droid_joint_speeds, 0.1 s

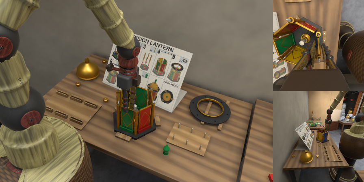R joints 13 -4 39 115 -1 30 68, 418 -88 164, 0 -1 -100, -99 -17 0, 20. Torso joints 244. Base. Camera -234 -559 929, 64 42 -65, 58 -81 4

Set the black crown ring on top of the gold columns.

[0.08, -0.04, -0.27, -0.19, 0.01, 0.51, -0.09, 0.85, 0.000, 0.000, 0.000, 0.00]
